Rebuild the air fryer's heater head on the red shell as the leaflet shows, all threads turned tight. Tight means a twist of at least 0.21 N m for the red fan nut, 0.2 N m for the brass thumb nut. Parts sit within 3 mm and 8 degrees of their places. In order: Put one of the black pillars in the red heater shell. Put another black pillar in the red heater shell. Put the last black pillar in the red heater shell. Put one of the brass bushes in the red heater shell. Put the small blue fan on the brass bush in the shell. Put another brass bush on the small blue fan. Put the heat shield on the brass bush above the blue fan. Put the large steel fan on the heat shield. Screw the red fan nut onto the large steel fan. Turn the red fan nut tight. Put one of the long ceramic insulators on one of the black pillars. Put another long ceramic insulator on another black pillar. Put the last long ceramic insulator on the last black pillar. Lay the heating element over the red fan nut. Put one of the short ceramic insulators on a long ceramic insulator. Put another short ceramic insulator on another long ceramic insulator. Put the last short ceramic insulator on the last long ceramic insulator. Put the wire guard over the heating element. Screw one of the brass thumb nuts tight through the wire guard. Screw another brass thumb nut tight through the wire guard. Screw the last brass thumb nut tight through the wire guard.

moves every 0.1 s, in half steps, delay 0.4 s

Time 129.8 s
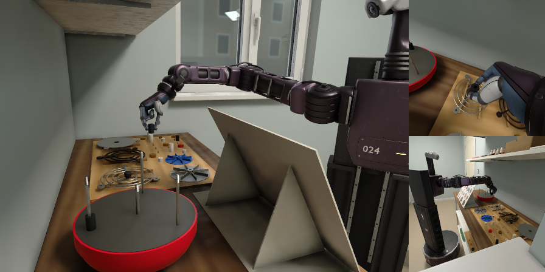C515 R457547444510593464404500472005t513526604i513550605m506538553r492535547l482534543e534512498

R502488390500458500500
R500492404500458500500
R500496416500458500500
R501498442498466500500
R501500466498476500500
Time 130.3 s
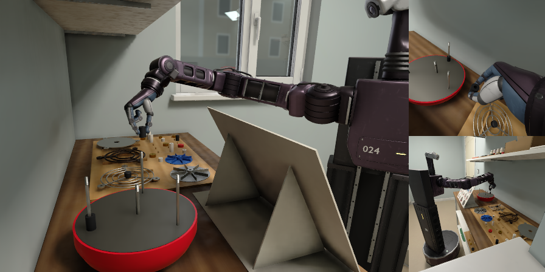C515 R457543416522593470420500440005t513526604i513550605m506538553r492535547l482534543e518519482

R502500488500486502500
R502500496
R502500498500500500500
R502498500
hold
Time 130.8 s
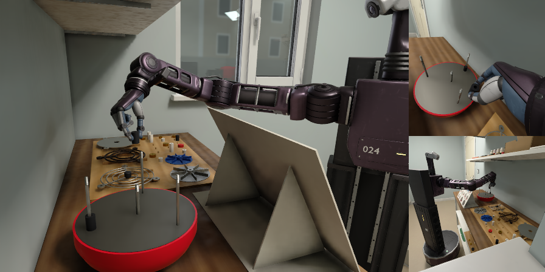C515 R457543404529593476438500422005t513526604i513550605m506538553r492535547l482534543e510524468

R510502494
R524506484
R532512477
R528514477
R516516484
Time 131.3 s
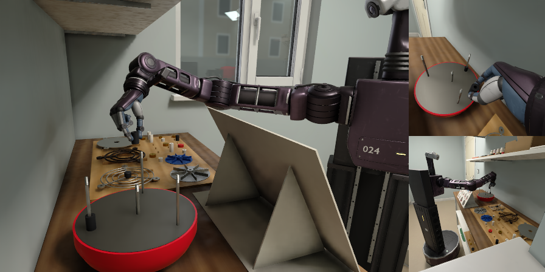C515 R457543403529593476438500422005t513526604i513550605m506538553r492535547l482534543e510524468

R506514488
R500516494
R502520498
R502534502
R502552502
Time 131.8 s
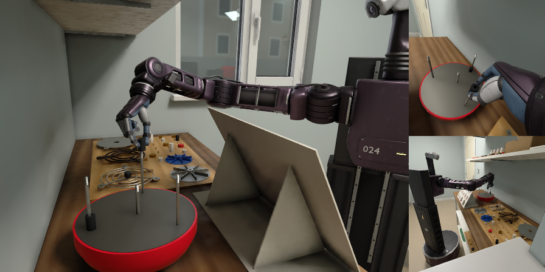C515 R462547399529593476438500422005t513526604i513550605m506538553r492535547l482534543e511524470

R502568500
R502574500
R502574500
R502572500
R502560498
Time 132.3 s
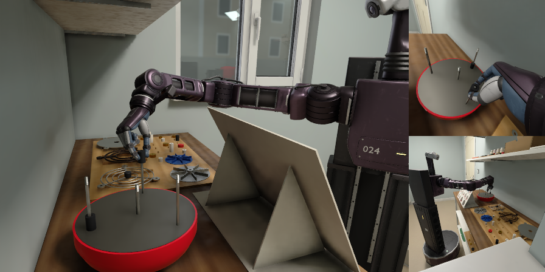C515 R461557399529593476438500422005t513526604i513550605m506538553r492535547l482534543e512524472

R502542500
R502522500
hold
Rt500511496i502487495r499501499l500501500
hold
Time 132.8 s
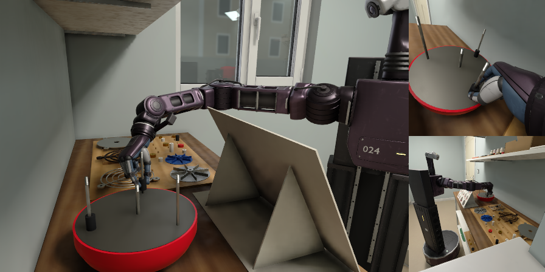C515 R461573399530593476438500422005t513526604i513550605m506538553r492535547l482534543e512525472

hold
Rt500509498i502490497
R504498500t500503499i501497499
Rt500499500i500501500
R502494500t500497500i499503500
R498486502t500495500i499505500
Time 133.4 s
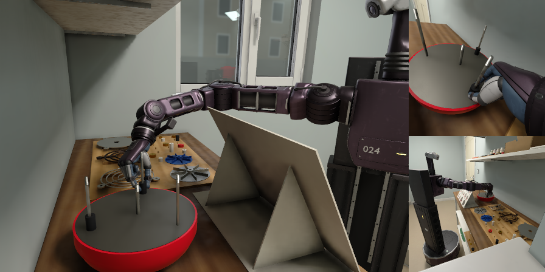C515 R461574399529593476438500422005t513526604i513550605m506538553r491536547l481535543e512525471

R494474508t500486500i500516499m500498503r500500503l500499501
R491462524t500489501i500514500m500499506r500499504l500499503
R489460546502500500500t500493500i500509500m499499507r501498506l501498505
R500484572i500502500m499500505r500499503l501499503
R516516590502500500500m500500504r500500503l501498503
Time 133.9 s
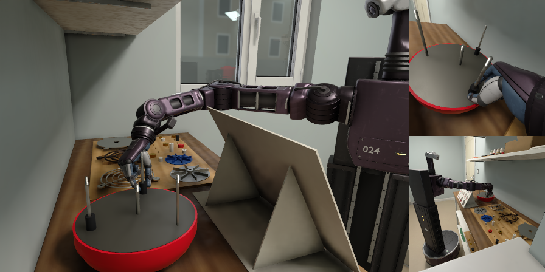C515 R461572399529593477438500422012t513522604i513555605m506538553r491536547l481535543e512525472

R538540597r500500502l501499502
R550546593
R548542573498498500500r500500501l500500501
R535534549r500499501l500500501
R521522526
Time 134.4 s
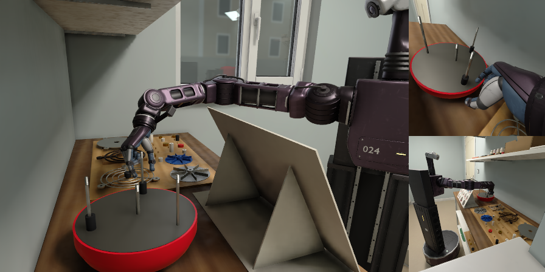C515 R461570414529593477438501422026t513513604i513567605m505536561r491535553l482533548e517518481

hold
hold
hold
B497496495
B490487482
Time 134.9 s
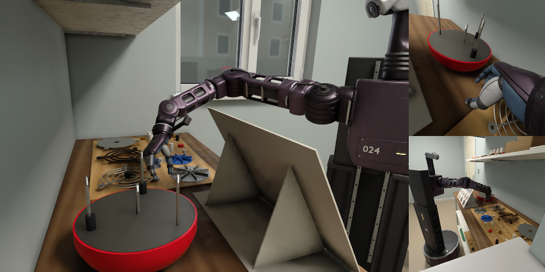C515 R470578428529593476438500421026t513512604i513567605m506536562r492534555l482532550e524515489

B480474464
B472465450
B470462447
B474467454
B484479471
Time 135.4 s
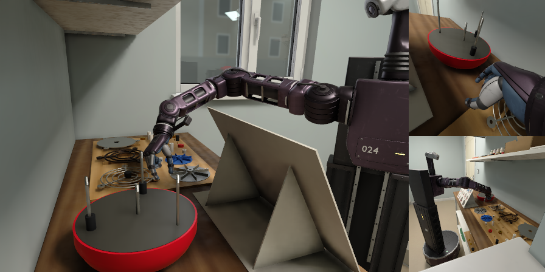C515 R468578435529593477436500423026t513512604i513567605m506536562r492534555l482532550e523515499

B492490485
B493488484
B488476470
B481463454
B478458448
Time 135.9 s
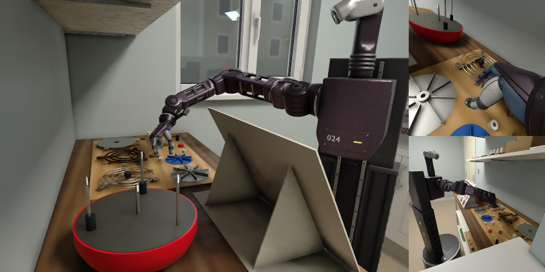C515 R463578479525592471425499433026t513512604i513567605m506536562r492534555l482532550e527515529

B479461452
B486473466
B493486482
B496490487
B494482478
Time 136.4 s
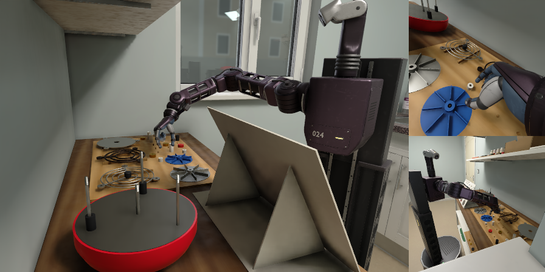C515 R459579514521592468417500444026t513512604i513567605m506536562r492534555l482532550e530515558

B490468462
B487459451
B486458451
B488464458
B493477473
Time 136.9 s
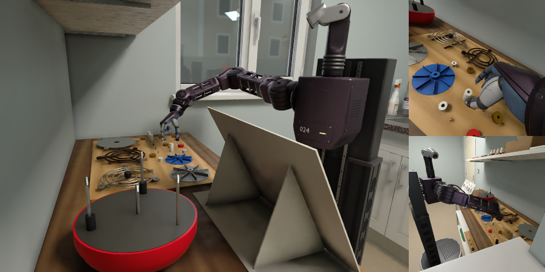C515 R461577534518593468413500451026t513512604i513567605m506536562r492534555l482532550e534515575

hold
hold
hold
hold
hold
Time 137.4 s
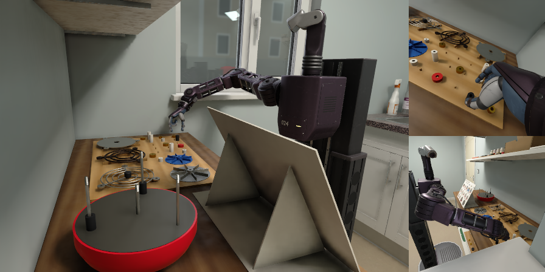C515 R464578574514592464407500463026t513512604i513567605m506536562r492534555l482532550e541514598

hold
hold
hold
hold
hold
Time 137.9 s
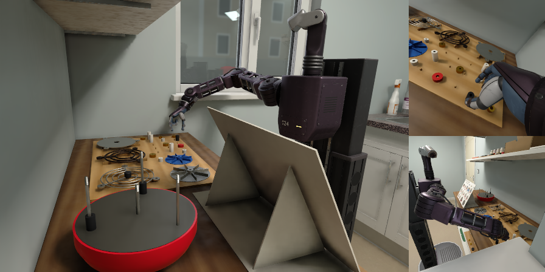C515 R463578572514593465407500463026t513512604i513567605m506536562r492534555l482532550e540515597

R498514497500492500500t500505500i500495500
R498530497500484500500
R497542495500482500500i500495500
R498542497500488500500t499504500i500495500
R499536498i500495500
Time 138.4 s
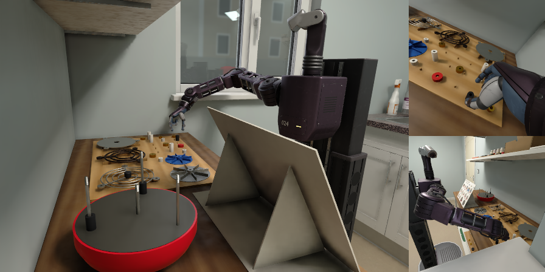C515 R463578572514593465407500463026t513513604i513566605m506536562r492534555l482532550e540515597

R502526499t500503500i500495500
R501514497t500504500i500495500
Ri500495500
Rt500504500i500495500
Rt500504500i500495500
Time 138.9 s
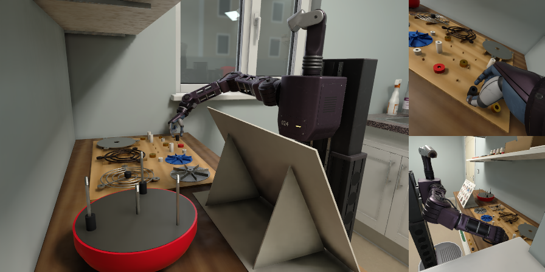C515 R463587572517592466411500454015t512519604i513558605m506536562r492534555l482532550e535520596

Rt500504500i501495500
Rt500501500i500498500
Rt500505499i501494498m500500499
R502500499t501510497i502490496m500500497r500500498l500501498
Rt501512496i502489495l501500498
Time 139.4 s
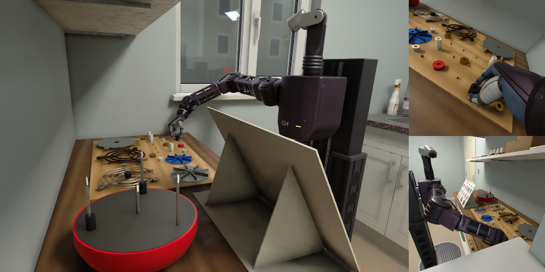C515 R463589572517593466411500454007t513524605i513551606m506536562r492534555l482532550e535521595

Ri501490496m500500497r500500497l501500498
Rt501513496i501489496m500500497l501500498
Rt502512497r500500498
Rm500500497r500500498l500500498
hold
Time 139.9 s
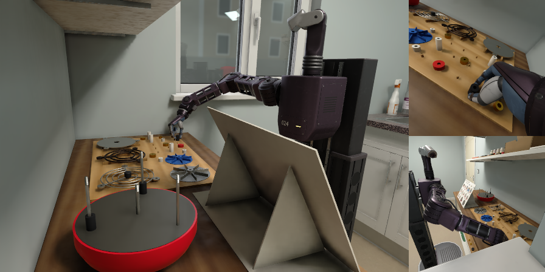C515 R463589572517593466411500454005t512525604i514550605m506536560r492534553l482533548e535521595

Rm500500497r500500498l500500498
R501492497
R501484497
R501468497m500501499r500501498l500501499
R498452497500504500500
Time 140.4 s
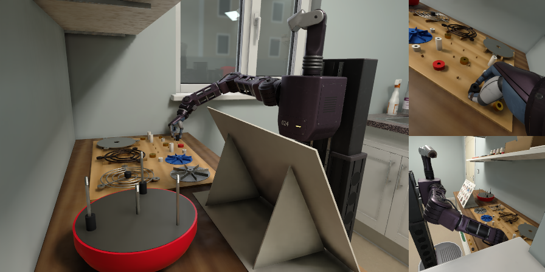C515 R463589572517593466411500454005t512525604i513550605m506536556r492534550l482533545e535521595

R492436495500514500500
R485426491500528500500
R474420485500536500500
R463416483500540500500
R457414484500542500500
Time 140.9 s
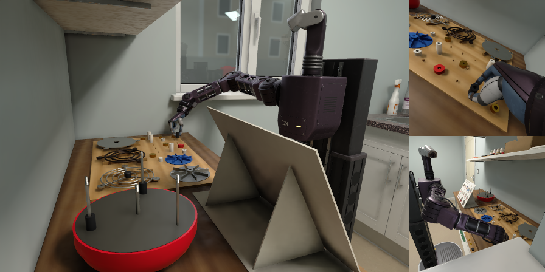C515 R462582572517593466410500456006t512525604i513550605m506537553r492534548l482534543e538517596

R451416485500542500500
R449416486500542500500
R446420489500542500500e475452475
R450430491500544500500
R454442493498544501500
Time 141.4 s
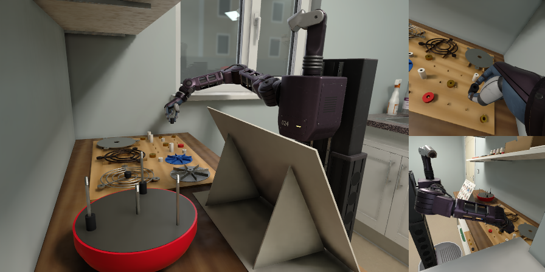C515 R454562569506593463401500485006t512525604i513550605m506537553r492534548l482534543e539507595

R464458494498538501500
R476476496499530503500
R489490497500520500500t503512497m500501499r499501499l500501499
R496496498
hold
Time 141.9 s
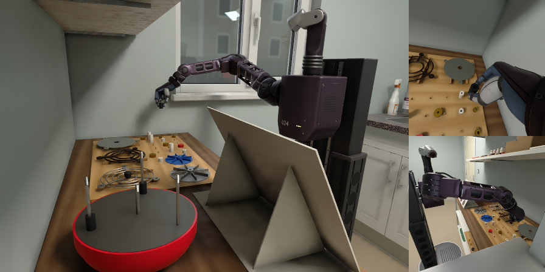C515 R442545568493593463402501521006t512525604i513550605m506537553r492534548l482534543e534496588

hold
R501500497501500502500
hold
hold
hold
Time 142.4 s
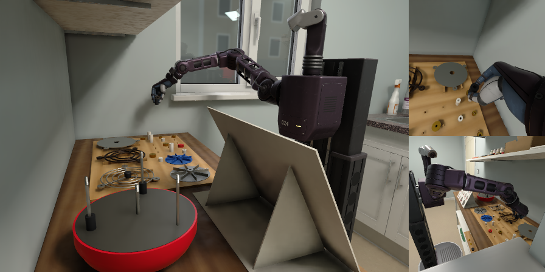C515 R439543568489593464405501532006t513525604i513550605m506538552r491535547l482535542e532492586

B500500504
B500500511
B500500521
B500500530
B500500538
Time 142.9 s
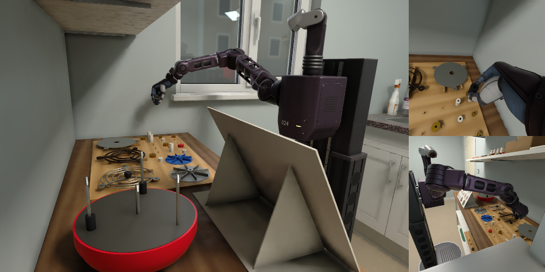C515 R439543567488593465405500531006t514525604i513550605m506538552r491535547l482535542e532492586

B500500546
B500500553
B500499560
B500499566
B500499572
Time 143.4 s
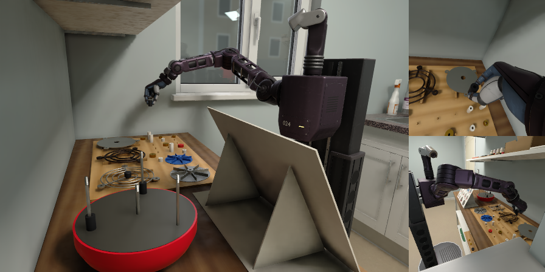C515 R432543549492593464402500521006t514525604i513550605m506538552r491535547l482535542e523492578

B500500576
R503498497 B500500581
B500500584
B500499587
B500499589
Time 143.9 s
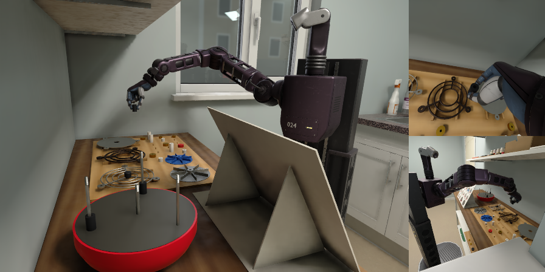C515 R425543507501593463400500497006t514525604i513550605m506538552r491535547l482535542e507492557

B500499588
B500500587
B500500586
B500500584
B500499581
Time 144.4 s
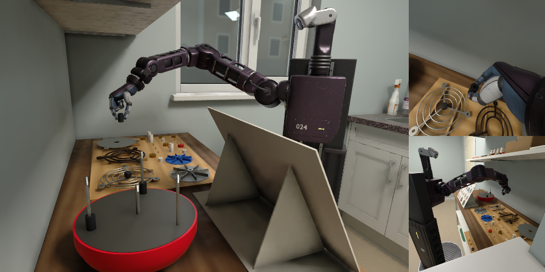C515 R431543453512593465406500467006t514525604i513550605m506538552r491535547l482535542e494492525

Rt501512496r500501500 B500499577
B500500572
B500500567
B500500561
B500499554
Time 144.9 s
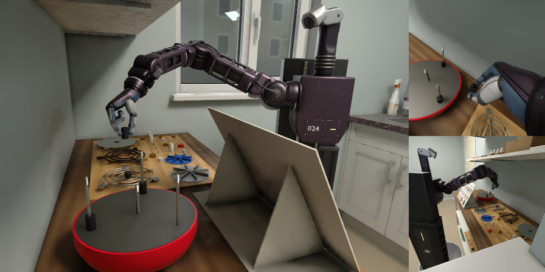C515 R452543406522593470419500441006t513525604i513550605m506538552r491535547l482535542e490492493

B500500547
B500500539
B500500531
B500500522
B500500513
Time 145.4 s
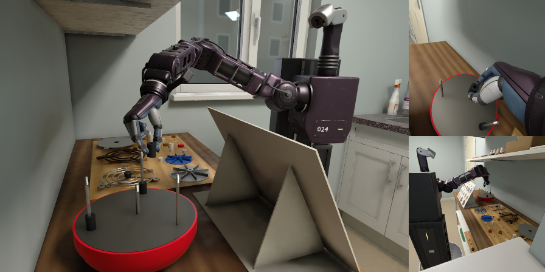C515 R475543377528593475434500425006t513526604i513550605m506538552r491536547l482535542e494492470

hold
hold
R511506496
R519512492
R520516491
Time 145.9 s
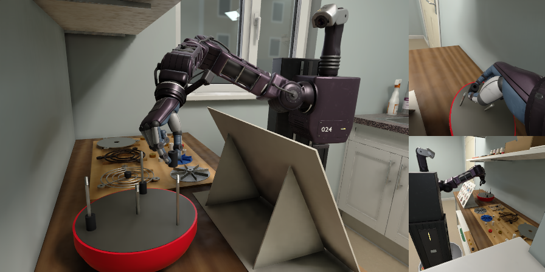C515 R484543368529593477439500421006t513526604i513550605m506538552r491536547l482535542e497492462

R512516495
R504514495
R498514496
R498516499
R502524501
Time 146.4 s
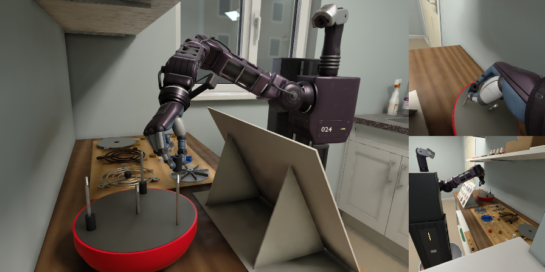C515 R486546367529593477439500421006t513526604i513550605m506538552r491536547l482535542e497491461

R505544504
R504562501
R503576500
R503576500
R502574501e497522475
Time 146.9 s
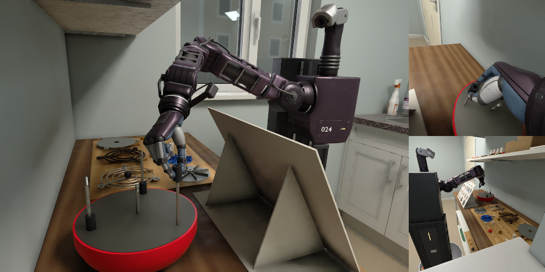C515 R486552366529593477439500421006t513526604i513550605m506538552r491536547l482535542e496494460

R503568503
R502550501
R502530501
R502512501
hold
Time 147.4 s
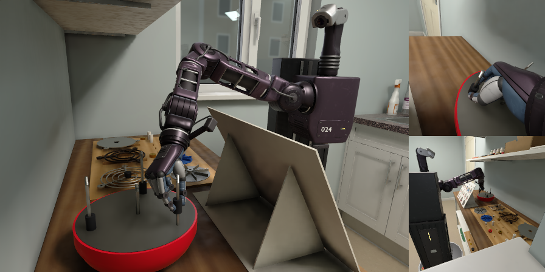C515 R486570366529593477439500421006t513526604i513550605m506538552r491536547l482535542e496499454

hold
hold
Rt500509498i501491498
Rt500503499i500497499
R503498500t500499500i500501500
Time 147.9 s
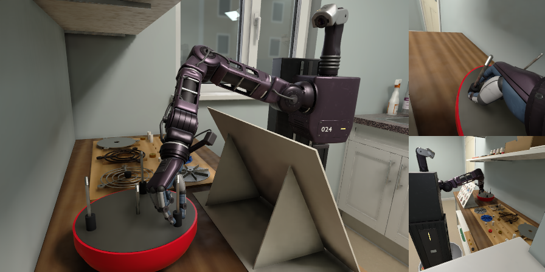C515 R486574366529593477439500421006t513525604i513551605m506538552r491536547l482535542e495500453

R502496501t500497500i500503500
R500488503t500495500i500505500
R495476506t500486500i500515500m500499504r500500501l500499501
R487452510502498501500t500489500i500513500m500499505r500498505l500499504
R476434514502496504500m499500505r500499504
R457432521503490505500m499500505l501499505
R436442525505488507500m500500504r500498503
R417464525506484508500m500499504r500498503l501499503
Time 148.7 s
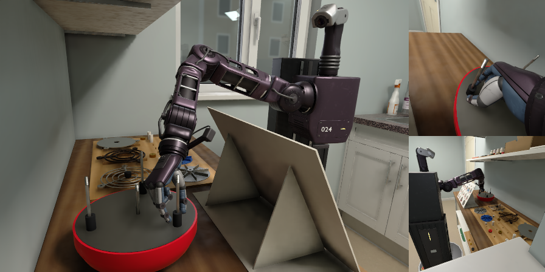C515 R484570367529593478439500421024t513514604i513564606m506537556r491535549l482534544e495499455

R409482523507482511500
R424498518507482511500r500500501l500500501
R446504510505486509500r500501501
R473504504
Rr500501501
